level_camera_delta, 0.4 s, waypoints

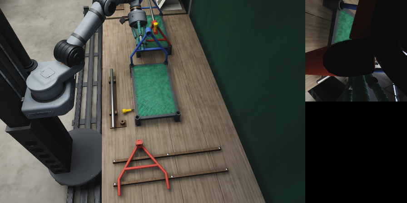R -48 776 922, 17 55 -82, 89 -45 -12, 20. Base. Camera 944, 1 81 59, 100 -1 0

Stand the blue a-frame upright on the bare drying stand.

R500539500500500500480 B500500500
